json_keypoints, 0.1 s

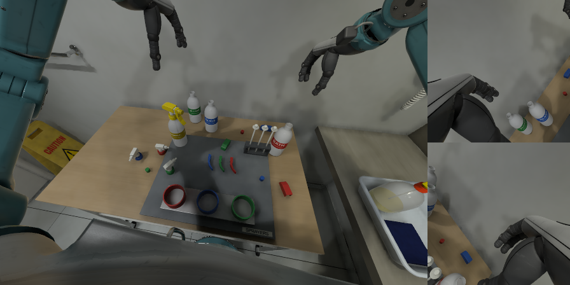R 572 -183 1177, 0 -1 -100, 96 27 0, 58, tips 15 10 124, 21 82 126, 4 83 125. L 497 201 1256, 10 -3 -99, -97 22 -10, 96, tips 15 12 123, 21 -106 124, 4 -106 125. Base. Camera 129 15 1397, 61 12 -78, 20 -98 0
{"right": {"points": [572.4, -181.8, 1296.6, 534.6, -193.0, 1176.7, 609.6, -172.0, 1176.4], "thumb": [15.3, 9.6, 124.4], "index": [21.1, 82.4, 125.6], "middle": [4.1, 82.5, 125.4]}, "left": {"points": [485.0, 204.8, 1375.4, 440.6, 213.2, 1250.0, 553.2, 188.0, 1262.1], "thumb": [15.2, 12.0, 123.1], "index": [21.2, -105.7, 124.2], "middle": [4.1, -106.2, 125.3]}, "base": [0.0, 0.0, 0.000]}

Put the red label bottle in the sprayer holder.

{"right": {"points": [576.9, -188.9, 1243.6, 545.1, -202.4, 1123.7, 607.8, -174.9, 1123.5], "thumb": [15.3, 22.6, 123.4], "index": [21.1, 76.4, 124.6], "middle": [4.1, 80.5, 124.3]}, "left": {"points": [484.4, 204.5, 1375.9, 440.1, 213.0, 1250.5, 552.7, 187.8, 1262.7]}}
